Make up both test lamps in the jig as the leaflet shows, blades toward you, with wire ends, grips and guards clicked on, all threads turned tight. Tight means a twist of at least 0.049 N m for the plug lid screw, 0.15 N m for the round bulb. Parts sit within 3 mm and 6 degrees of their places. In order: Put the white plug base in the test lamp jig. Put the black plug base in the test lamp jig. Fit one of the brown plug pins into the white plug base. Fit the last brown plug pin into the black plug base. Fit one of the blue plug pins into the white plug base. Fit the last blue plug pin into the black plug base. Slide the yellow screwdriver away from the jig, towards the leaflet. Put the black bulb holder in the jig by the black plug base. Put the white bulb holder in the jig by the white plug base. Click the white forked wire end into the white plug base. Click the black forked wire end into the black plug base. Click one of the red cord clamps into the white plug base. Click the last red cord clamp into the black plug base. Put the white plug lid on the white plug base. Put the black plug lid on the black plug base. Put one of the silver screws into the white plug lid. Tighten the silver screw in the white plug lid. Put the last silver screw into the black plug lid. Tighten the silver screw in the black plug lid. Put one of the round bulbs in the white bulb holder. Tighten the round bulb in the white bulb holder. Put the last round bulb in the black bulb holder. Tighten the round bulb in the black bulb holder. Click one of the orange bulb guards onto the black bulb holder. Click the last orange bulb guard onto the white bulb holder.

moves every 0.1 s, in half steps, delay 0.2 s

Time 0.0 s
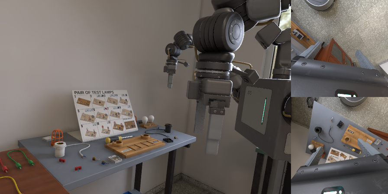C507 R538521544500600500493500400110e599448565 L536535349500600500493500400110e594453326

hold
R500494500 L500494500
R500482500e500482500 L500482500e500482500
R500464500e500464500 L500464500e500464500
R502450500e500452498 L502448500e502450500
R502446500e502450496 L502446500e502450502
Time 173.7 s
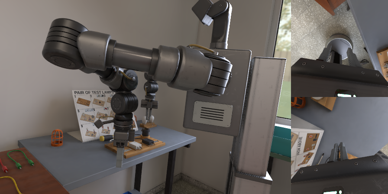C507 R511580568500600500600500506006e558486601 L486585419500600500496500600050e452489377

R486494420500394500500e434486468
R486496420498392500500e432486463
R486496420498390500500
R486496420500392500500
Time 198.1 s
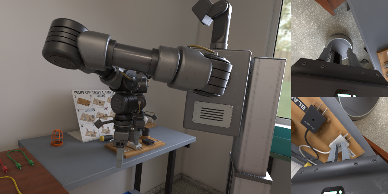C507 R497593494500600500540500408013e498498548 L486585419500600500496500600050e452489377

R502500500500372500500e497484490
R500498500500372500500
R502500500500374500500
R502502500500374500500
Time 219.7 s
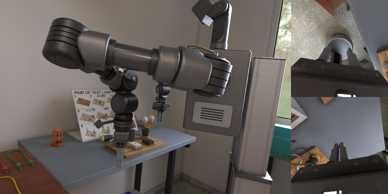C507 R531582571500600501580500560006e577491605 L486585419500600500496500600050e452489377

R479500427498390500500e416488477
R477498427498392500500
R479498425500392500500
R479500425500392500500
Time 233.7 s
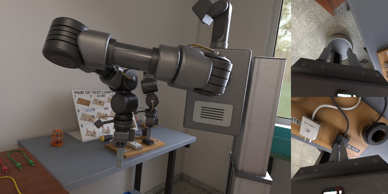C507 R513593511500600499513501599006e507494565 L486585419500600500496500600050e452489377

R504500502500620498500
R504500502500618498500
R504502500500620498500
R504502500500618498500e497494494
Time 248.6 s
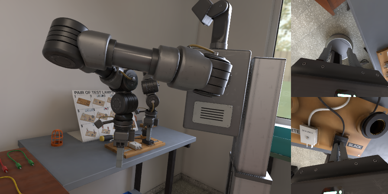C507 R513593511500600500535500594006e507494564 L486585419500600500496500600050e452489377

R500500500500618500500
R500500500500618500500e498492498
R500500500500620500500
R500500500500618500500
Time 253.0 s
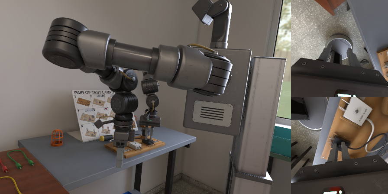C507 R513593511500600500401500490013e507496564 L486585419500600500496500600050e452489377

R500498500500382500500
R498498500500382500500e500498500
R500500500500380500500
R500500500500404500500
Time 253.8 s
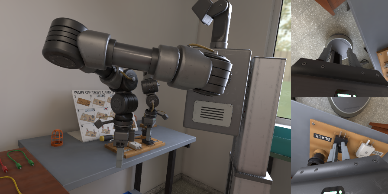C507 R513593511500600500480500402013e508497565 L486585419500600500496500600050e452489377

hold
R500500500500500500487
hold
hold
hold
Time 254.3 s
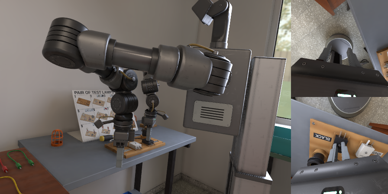C507 R513593511500600500480500402007e508497565 L486585419500600500496500600050e452489377

R500500500500508500500
R500500500500548500500
R500500500500592500500e499494496 Le500498500
R500500500500616500500
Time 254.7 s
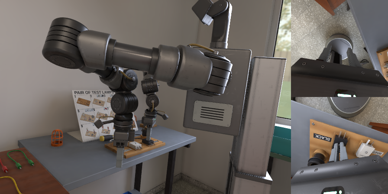C507 R513593511500600500475500403005e508497565 L486585419500600500496500600050e452489377

R500500500500622500500
R500500500500624500500
R500500500500622500500e500494500
R500500500500622500500
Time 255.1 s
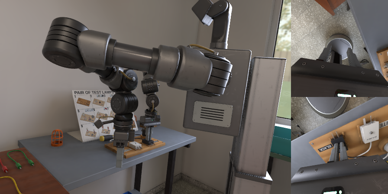C507 R513593511500600500413500450005e507496565 L486585419500600500496500600050e452489377

R500500500500624500500
R500500500500624500500e500494500
R502500502500622500500
R502500502500622500500
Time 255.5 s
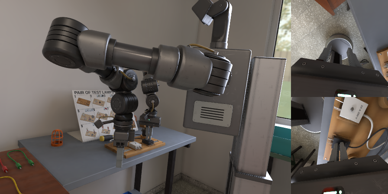C507 R513593511500600500405500532005e507496565 L486585419500600500496500600050e452489377

R502500502500624500500
R500500500500624500500e495492491
R500500500502624498500
R500502500502624498500
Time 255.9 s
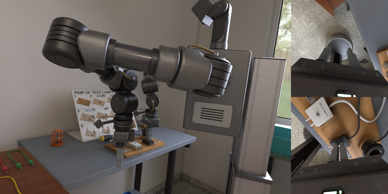C507 R513593511500600499461500592005e508495565 L486585419500600500496500600050e452489377

R500502502500622500500
R500500502500624500500e500496498
R500500502500624500500
R502500502502622500500
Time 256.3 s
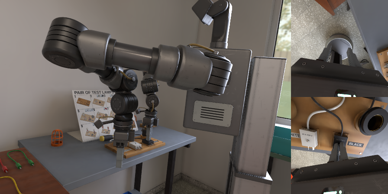C507 R513593511500600500544500590005e507494564 L486585419500600500496500600050e452489377

R502500502502624500500
R502502502500624500500e499496496
R500502502500624500500
R500500500500624500500
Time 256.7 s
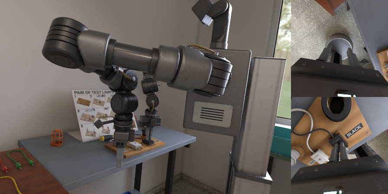C507 R513593511500600500597500525005e507494564 L486585419500600500496500600050e452489377

R500500500500624498500
R500502500500624500500e498496498
R500500500500620500500
R500500500500596500500
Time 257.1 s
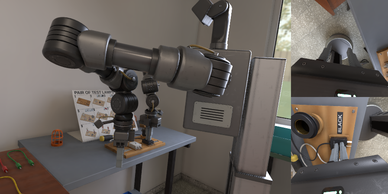C507 R513593511500600500583500444005e507493563 L486585419500600500496500600050e452489377

R500500500500568500500
R500500502500542500500
R500500502500526500500
R500500502500514500500
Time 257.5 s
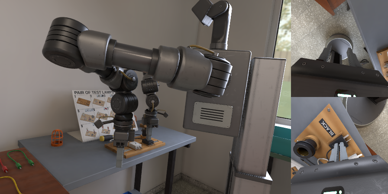C507 R513593511500600500536500407005e507493563 L486585419500600500496500600050e452489377

hold
hold
R500500500500500500510
R500500500500500500508
hold
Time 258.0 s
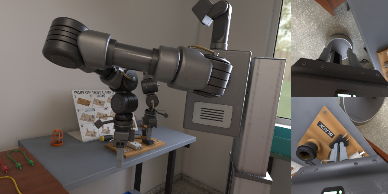C507 R513593511500600500528500404005e507493563 L486585419500600500496500600050e452489377

hold
hold
hold
hold
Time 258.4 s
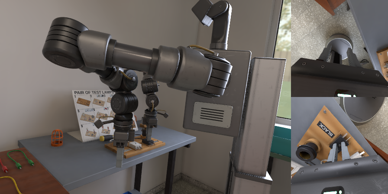C507 R513593511500600500528500404013e507493563 L486585419500600500496500600050e452489377

hold
R500500500500456500500e498496498
R500500500500412500500
R500500500500388500500
R500502498500388500500
R500500500500386500500e498500498
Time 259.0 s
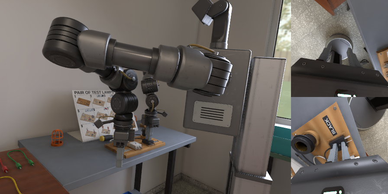C507 R513593511500600500561500421013e507492563 L486585419500600500496500600050e452488377

R500500500500384500500
R500500500500386502500
R500500498500386500500
R500500500500388500500e499500496
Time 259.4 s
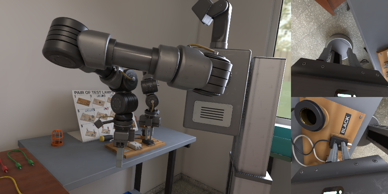C507 R513593511500600500599500488013e507493563 L486585419500600500496500600050e452489377

R500500500500388500500
R500500500500386500500
R502500500500386500500
R502500500500388500500e500500500
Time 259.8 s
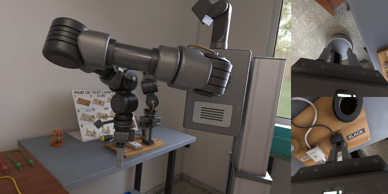C507 R513593511500600500579500562013e506494563 L486585419500600500496500600050e452489377

R500500500500388500500
R500498500500388500500
R500498500500394500500
R500500500500430500500
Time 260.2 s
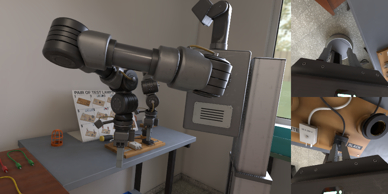C507 R513593511500600501512499599013e507494563 L486585419500600500496500600050e452489377

hold
hold
hold
R502500500500500500487
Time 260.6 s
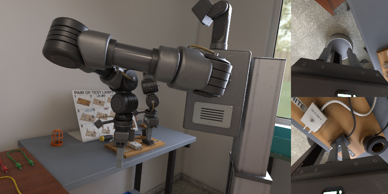C507 R513593511500600501471499596013e507495564 L486585419500600500496500600050e452489377

Re498494498
hold
R500500500
R500500500500526500500
R500500500500568500500
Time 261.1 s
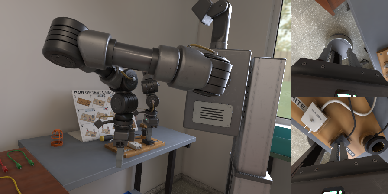C507 R513593511500600501471499596006e507495564 L486585419500600500496500600050e452489377

R500500500500602500500
R500500500500616500500e500496500
R500500500500618500500
R500500502500620500500
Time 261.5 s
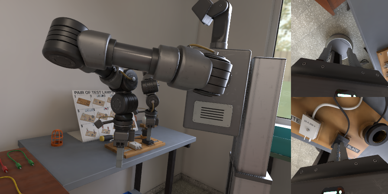C507 R513593511500600500511500599006e507495564 L486585419500600500496500600050e452489377

R500500502500618500500e499494496
R500500502500620500500
R500500500500620500500
R500500500500620500500
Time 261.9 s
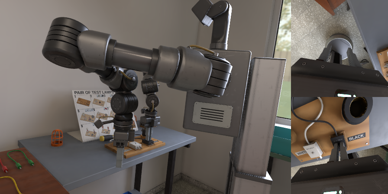C507 R513593511500600500580500560006e507494564 L486585419500600500496500600050e452489377

R500500500500618500500e499496496
R500500500500618500500
R500500500500618500500
R500500500498620500500e502496502
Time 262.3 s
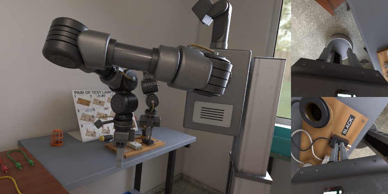C507 R513593511500600500598500482006e507493563 L486585419500600500496500600050e452489377

R500500500498604500500
R500500502500580500500
R500500500500554500500
R500500500500536500500
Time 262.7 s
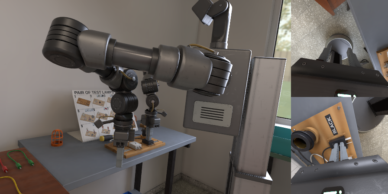C507 R513593511500600499556500417006e507493563 L486585419500600500496500600050e452488377

R500500502500520500500
hold
hold
R500502502500500500510
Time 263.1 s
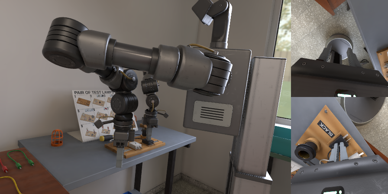C507 R513593511500600499531499405006e507493564 L486585419500600500496500600050e452489377

R500502502500500500507
hold
hold
hold
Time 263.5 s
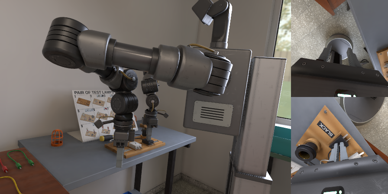C507 R513593511500600499530499405006e507493564 L486585419500600500496500600050e452489377

R500498498
hold
hold
hold
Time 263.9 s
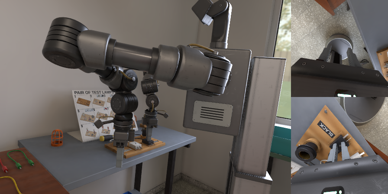C507 R513593512500600499530499405013e507493564 L486585419500600500496500600050e452489377

hold
hold
R497482496500476500500
R488464486502448500500
R471464470502416500500e482462464
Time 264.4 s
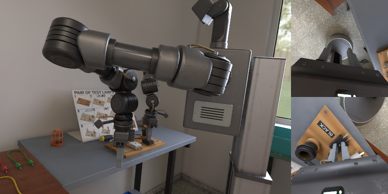C507 R513593511500600499531499405013e507493564 L486585419500600500496500600050e452489377

R458476452500392500500e476472453
R449490443500380500500e471488444
R448498445500376500500e471496442
R456508452500374500500e474504446
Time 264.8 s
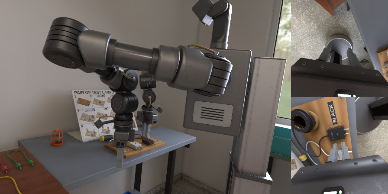C507 R506587503500600500586500449013e503486555 L486585419500600500496500600050e452489377

R465516461500376500500e479510455
R475522473500376502500e484510466
R484522482498378502500
R493520493500400502500
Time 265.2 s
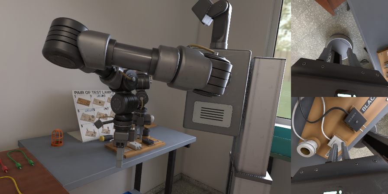C507 R499589495501600500597499523013e499487548 L486585419500600500496500600050e452489377

R498516498500426500500
R500510500500458500500
R500506500
hold
